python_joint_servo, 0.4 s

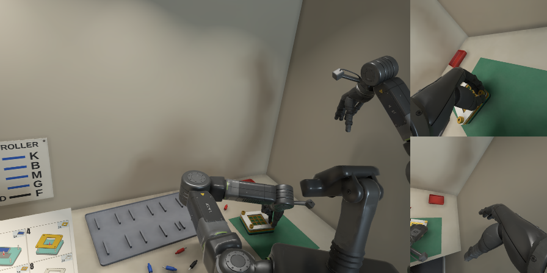R joints 148 8 -78 42 -94 106 -145, 545 -86 1294, 0 0 -100, 100 -1 0, 96, tips 15 -12 123, 21 106 124, 4 106 125, -13 107 122, -28 104 102. L joints 107 30 -95 112 56 -84 87, 531 67 848, 1 1 -100, -100 -5 -1, 7, tips 17 -36 124, 24 -59 126, 6 -56 125, -10 -43 56, -22 -41 51. Torso joints 163. Base. Camera -459 280 1599, 92 8 -39, 14 -99 10
right.servo_j([2.580, 0.142, -1.355, 0.739, -1.641, 1.853, -2.532])
right.gripper.move(0.096)
right.move_thumb(0.015, -0.012, 0.123)
right.move_index(0.021, 0.106, 0.124)
right.move_middle(0.004, 0.106, 0.125)
right.move_ring(-0.013, 0.107, 0.122)
right.move_little(-0.028, 0.104, 0.102)
left.servo_j([1.868, 0.530, -1.650, 1.959, 0.979, -1.466, 1.525])
left.gripper.move(0.007)
left.move_thumb(0.017, -0.036, 0.124)
left.move_index(0.024, -0.059, 0.126)
left.move_middle(0.006, -0.056, 0.125)
left.move_ring(-0.010, -0.043, 0.056)
left.move_little(-0.022, -0.041, 0.051)
torso.move(0.163)
base.move(0.000, 0.000, 0.000)

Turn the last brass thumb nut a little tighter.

right.servo_j([2.583, 0.140, -1.355, 0.735, -1.641, 1.854, -2.534])
left.servo_j([1.861, 0.711, -1.646, 1.901, 1.291, -0.963, 0.581])
left.gripper.move(0.000)
left.move_thumb(0.015, -0.053, 0.118)
left.move_index(0.022, -0.047, 0.121)
left.move_middle(0.006, -0.052, 0.123)
left.move_ring(-0.010, -0.042, 0.057)
left.move_little(-0.021, -0.041, 0.052)
